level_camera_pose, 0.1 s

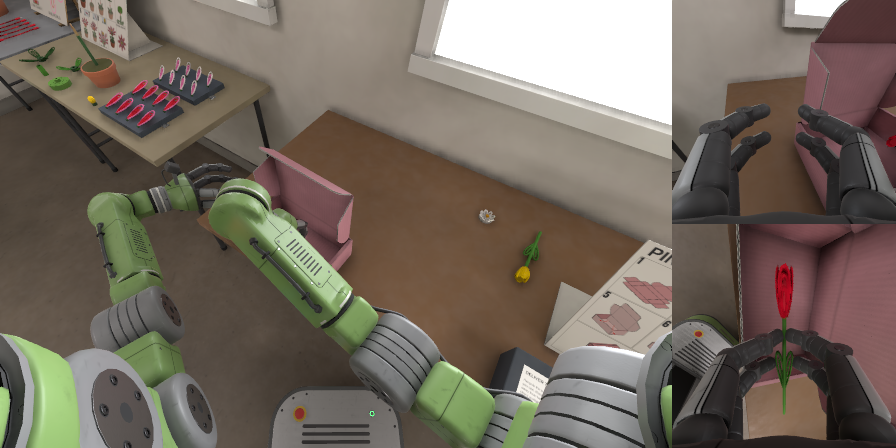R -105 582 352, 14 93 34, 48 -37 80, 0, tips 18 -7 146, 18 8 145, -18 17 145, -18 -18 145. L -270 553 520, 80 21 56, 57 0 -82, 30, tips 19 23 146, 18 -23 146, -18 -23 146, -18 23 147. Base. Head 0 55. Camera 1474, 0 82 57, 100 0 0
R474645338514593534548463580000t500500500i500500500m500500500r500500500 L433638380580521556557500418030t500500500i500500500m500500500r500500500 B500500500 E500500

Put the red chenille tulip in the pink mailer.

R466646348515593535559463572000t500511495i500485493m500494498r500505499
